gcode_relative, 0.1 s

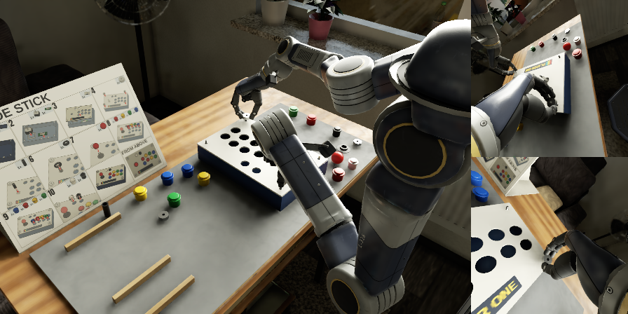R 619 -131 85, 0 0 -100, 92 40 0, 16, tips 16 32 124, 23 61 125, 7 63 125, -10 43 56, -22 42 51. L 356 34 97, 0 0 -100, -46 89 0, 15, tips 15 -32 124, 24 -61 125, 6 -63 125, -10 -43 56, -22 -42 51. Base. Camera -35 630 715, 53 -58 -62, -73 -68 2

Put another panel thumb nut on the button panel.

T1 G91 G1 X0.0 Y0.0 Z0.0 A0.0 B0.0 C0.0 S0.6
T1 M100 (thumb) -0.3 0.9 -0.6
T1 M100 (index) 0.5 1.5 0.5
T2 G91 G1 X-0.2 Y-0.4 Z-3.2 A0.0 B0.0 C0.0 S0.0
